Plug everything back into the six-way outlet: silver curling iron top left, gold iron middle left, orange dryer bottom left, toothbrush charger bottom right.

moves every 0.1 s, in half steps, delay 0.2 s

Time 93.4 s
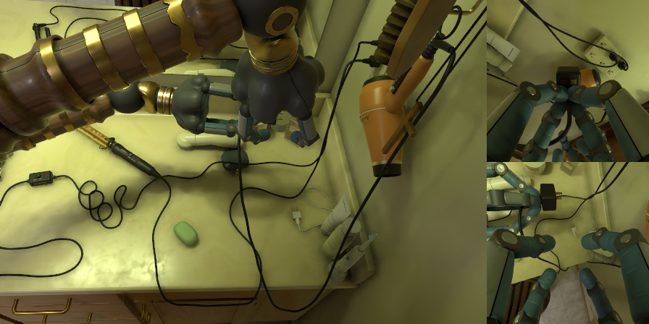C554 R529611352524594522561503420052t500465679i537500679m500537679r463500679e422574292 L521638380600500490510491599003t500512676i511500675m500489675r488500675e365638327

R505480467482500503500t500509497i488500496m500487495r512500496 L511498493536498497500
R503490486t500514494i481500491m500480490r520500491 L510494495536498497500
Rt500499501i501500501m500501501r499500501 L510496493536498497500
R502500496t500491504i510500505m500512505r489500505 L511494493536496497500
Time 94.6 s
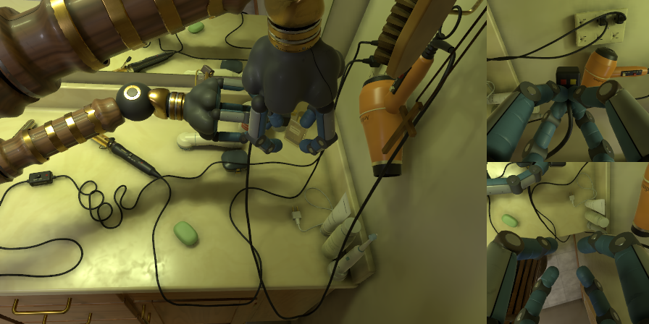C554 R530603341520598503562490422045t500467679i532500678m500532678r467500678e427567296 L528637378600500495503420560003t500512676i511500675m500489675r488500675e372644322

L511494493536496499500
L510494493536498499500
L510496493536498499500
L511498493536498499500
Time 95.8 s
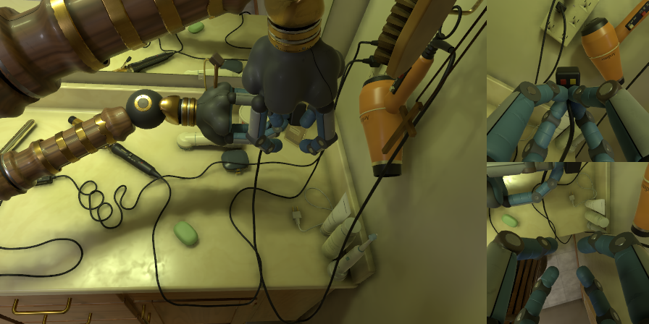C554 R530603341520598503562490422046t500467679i532500678m500532678r467500678e427567296 L534635376600500501500402482003t500512676i511500675m500489675r488500675e378648318

L510498493536498501500
L510496493536498501500
L513496493536496501500
L519494492536496499500
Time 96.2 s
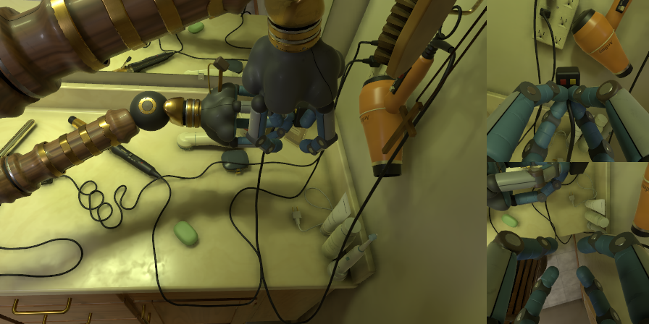C554 R530603341520598503562490422046t500467679i532500678m500532678r467500678e427567296 L537635375600500502501410456003t500512676i511500675m500489675r488500675e379649317

L538496493532498499500
L562496497522498500500
L578496502512500501500
L581498510
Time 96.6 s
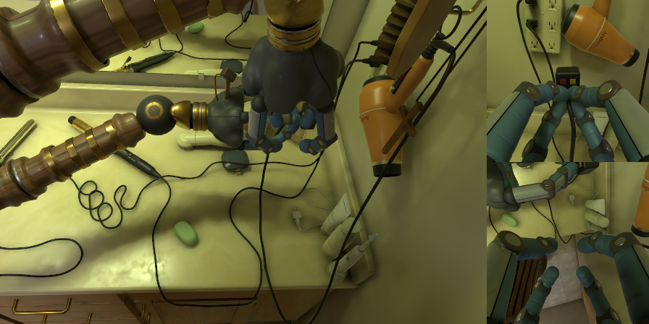C554 R530603341520598503562490422046t500467679i532500678m500532678r467500678e427567296 L541634374600500505503425434003t500512676i511500675m500489675r488500675e383649317

L572494522502498500500
L555492538
L538488549
L526484554
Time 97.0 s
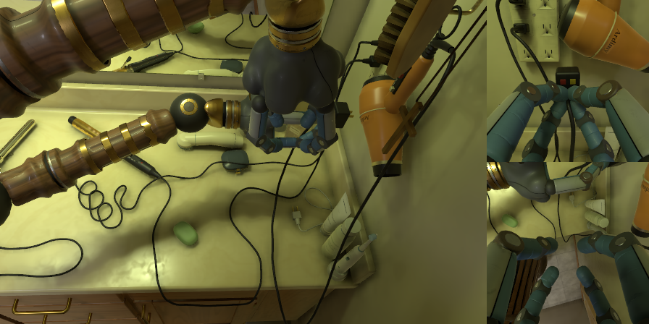C554 R530603341520598503562490422046t500467679i532500678m500532678r467500678e427567296 L558634378600500504503429429003t500512676i511500675m500489675r488500675e399643321

L520480553
L514478551
L507476544
L503476536
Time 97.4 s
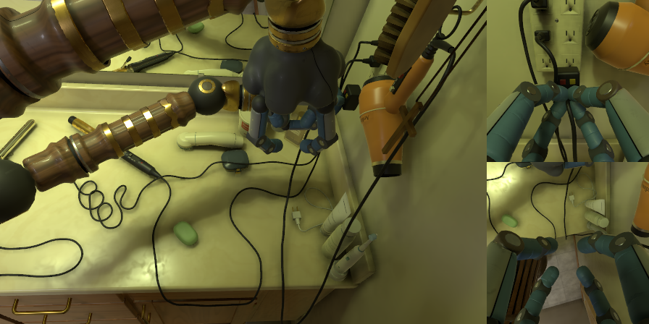C554 R530603341520598503562490422046t500467679i532500678m500532678r467500678e427567296 L565631389600500505503429429003t500512676i511500675m500489675r488500675e410635324

L502480522
hold
hold
hold
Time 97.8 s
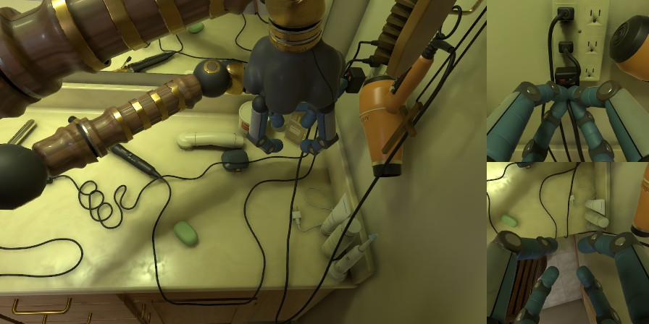C554 R530603341520598503562490422046t500467679i532500678m500532678r467500678e427567296 L566627398600500505503429430003t500512676i511500675m500489675r488500675e416628327

hold
L498498498
L496498500
hold
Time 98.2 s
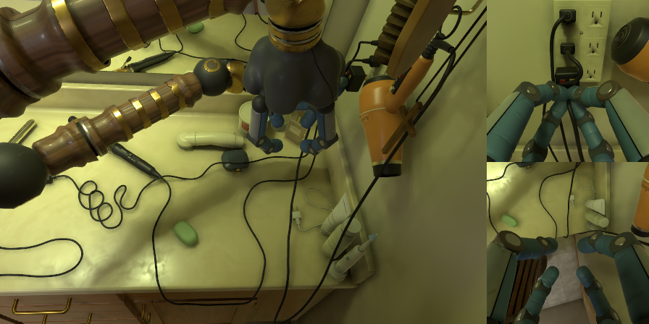C554 R530603341520598503562490422046t500467679i532500678m500532678r467500678e427567296 L566627398600500505503429430003t500512676i511500675m500489675r488500675e416628327

hold
hold
hold
hold
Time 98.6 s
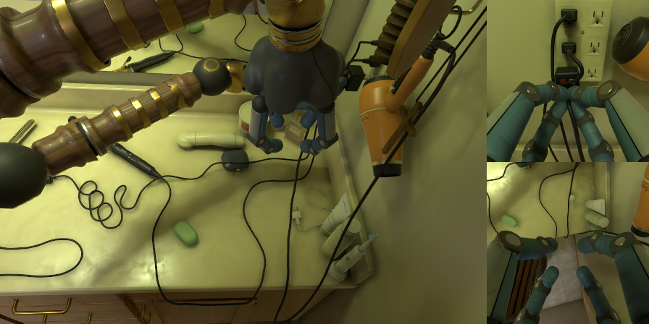C554 R530603341520598503562490422046t500467679i532500678m500532678r467500678e427567296 L566627398600500505504429430003t500512676i511500675m500489675r488500675e416628327

hold
hold
L506496498506504500500
L512496497510506499500
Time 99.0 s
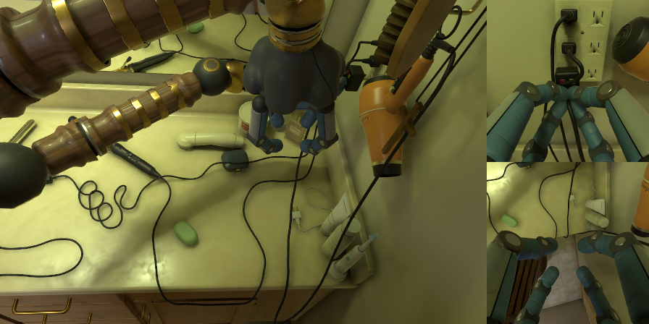C554 R530603341520598503562490422046t500467679i532500678m500532678r467500678e427567296 L566627398600500505504429430003t500512676i511500675m500489675r488500675e416628327

L518496497508506499500
L520498496
L518496497
L514498497
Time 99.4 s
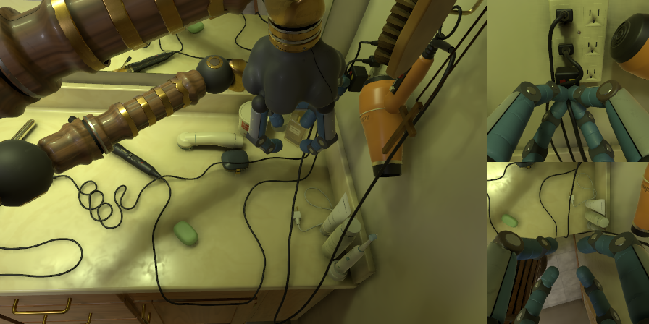C554 R530603341520598503562490422046t500467679i532500678m500532678r467500678e427567296 L568627399600499502501432426003t500512676i511500675m500489675r488500675e420625327

L516496497
L522496498
L530496498
L538496495
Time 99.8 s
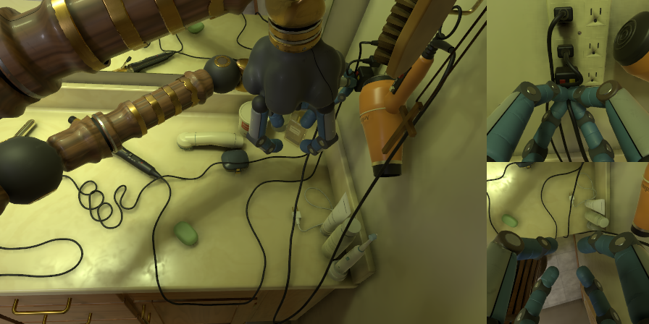C554 R530603341520598503562490422046t500467679i532500678m500532678r467500678e426567296 L572627399600499501500433426003t500512676i511500675m500489675r488500675e425622326

L536496495
R510502499 L532496498500498502500
R510502499500500502500 L518496497
L504496496
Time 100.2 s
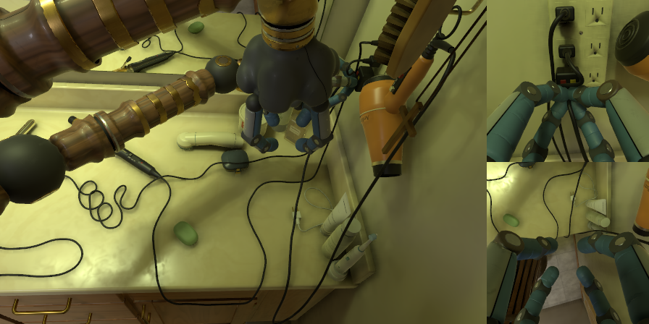C554 R528603341520598503562490422046t500467679i532500678m500532678r467500678e426567296 L572627399600499501500433426003t500512676i510500675m500490675r488500675e428620326

L498496494
L493496492
hold
L499496492
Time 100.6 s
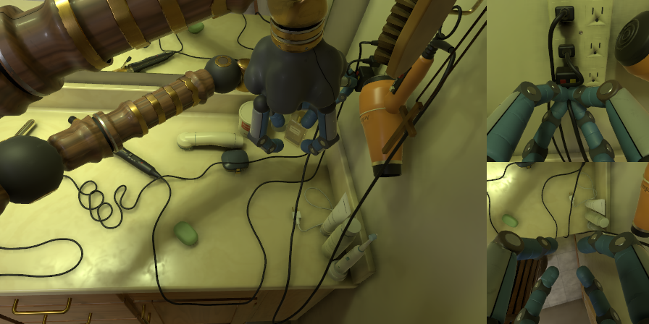C554 R531604341519598503562490422046t500467679i532500678m500532678r467500678e428567296 L572627399600500502501432426003t500512676i511500675m500490675r488500675e425622326

hold
hold
hold
L498496494
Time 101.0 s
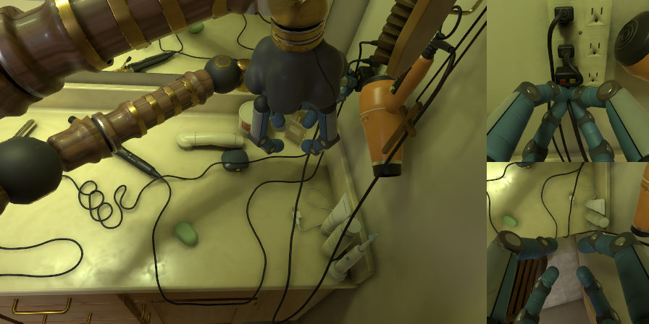C554 R531603341519598503562490422046t500467679i532500678m500532678r467500678e427567296 L572627399600500502501433426003t500512676i511500675m500489675r488500675e424623327

hold
Lt500482487i473500480m500527480r527500480
L498496496t500489493i483500488m500517488r518500488
L500496496t500503499i501500498m500499498r501500498
Lt500511502i512500503m500488503r489500503
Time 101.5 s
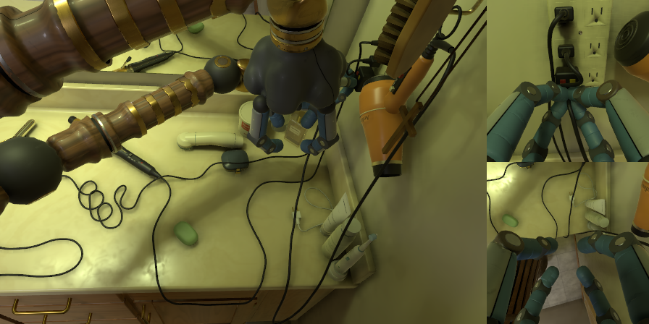C554 R530603341519598503562490422046t500467679i532500678m500532678r467500678e427567296 L572627399600500502501433426003t500512676i511500675m500489675r488500675e424623326

Lt500512503i514500504m500486504r488500504
Li515500505m500486504r487500504
L492498497i512500504m500492503r494500502
L474498496t500502501i510500503r499500501
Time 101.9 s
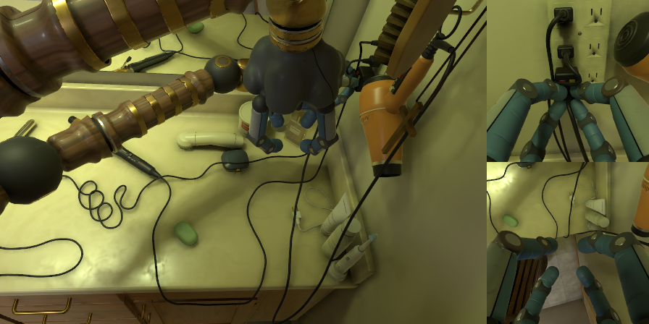C554 R530603341519598503562490422046t500467679i532500678m500532678r467500678e427567296 L572627398600500502501433426019t500520677i517500676m500482677r481500677e424623326

L450494496t500500501m500499501r501500500
L431492495t500499500i505501502m500501500
L421490494
L419494492i501501501m500502499
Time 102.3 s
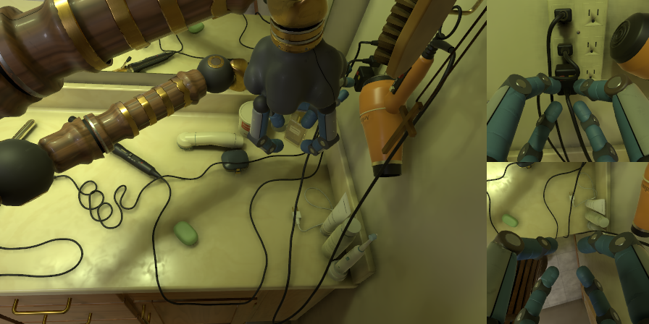C554 R531603341519598503562490422046t500467679i532500678m500532678r467500678e427567296 L567627398600500502501433426031t500525679i527499679m500474679r475500679e417627327

R502502500 L421502490500500498500i497500500
R511522507500496498500 L424520482500494496500i495500499m500501500
R517542515500490494500 L426542472502490496500i495500498
R526562522499486492500e508544505 L427556464502486494500
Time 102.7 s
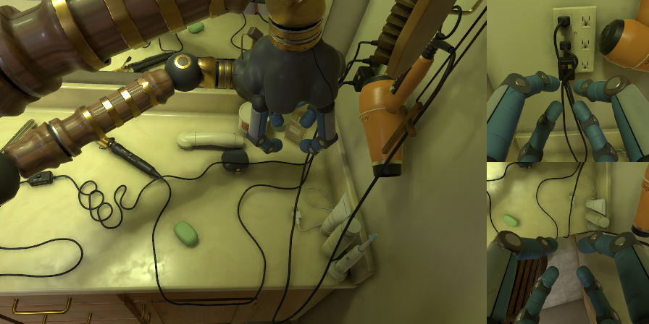C554 R530603341519598503562490422046t500467679i532500678m500532678r467500678e427567296 L549626397600499503502433426028t500524679i529500681m500476679r476500679e400635327

R530576528499482492500e513550507 L427562460501484492500
R533584532499480490500e519558509 L428566457501484490500
R535586533499482490500e523564508 L429568459501484490500
R535586531499482490500e520562504 L429568459499484492500
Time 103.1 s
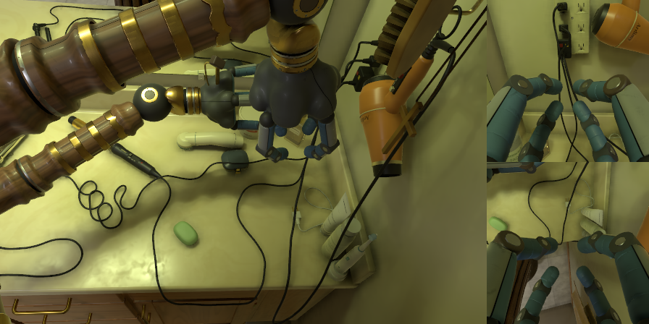C554 R535616346524597504569486429046t500467679i532500678m500532678r467500678e429575297 L533637391599495514507433426028t500524679i524500679m500476679r476500679e385653313

R535586531499480488500 L431568459499482492500
R535586531499480488500 L433566459501482492500
R535586533499482490500 L437562461501484492500
R535582531499482490500e528554502 L449550470500488494500
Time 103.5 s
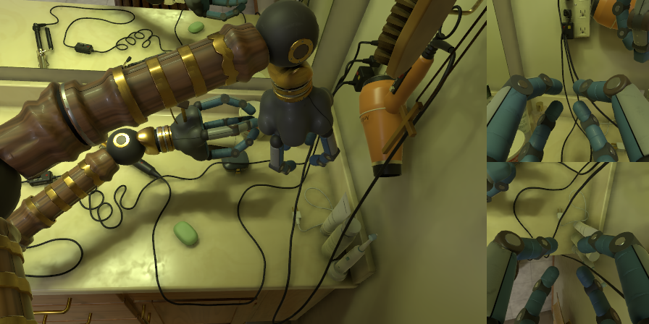C554 R543635354531595505577479440046t500467679i532500678m500532678r467500678e433589298 L517651383596489527513432427028t500524679i524500679m500476679r476500679e378670288

R530576530499484490500 L466536479500492496500
R522560524499486492500 L483518487
R517542515500490494500
R508520505 L500498498
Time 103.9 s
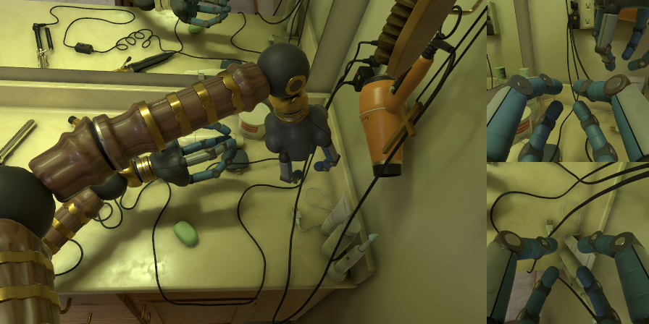C554 R550653361537593508582472450046t500467679i532500678m500532678r467500678e438601298 L506662377592484536517432429028t500524679i524500679m500476679r476500679e379677267

R502504500
hold
hold
hold
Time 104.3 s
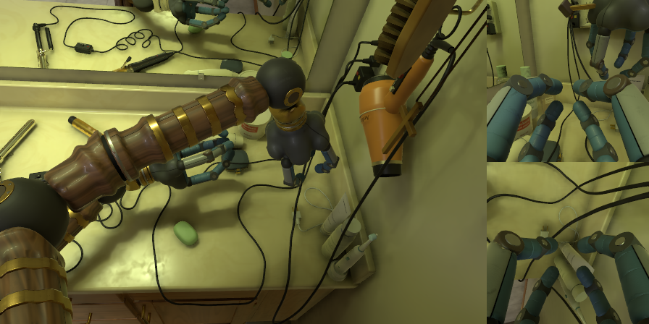C554 R552659364539592509583469454046t500467679i532500678m500532678r467500678e440605297 L505663377592484536517432429028t500524679i524500679m500476679r476500679e380678266

hold
L502500498
hold
hold
R504500498
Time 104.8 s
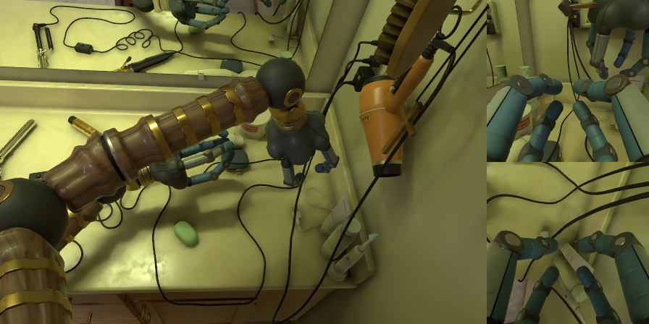C554 R552659364539592509583469454046t500467679i532500678m500532678r467500678e440605297 L505663376592484536516432429028t500524679i524500679m500476679r476500679e380678266

R522506502
R545512509500500498500
R565520513e554506526
R573528514500500498500e562506527
R563544513502500500500e560514521 L502498498
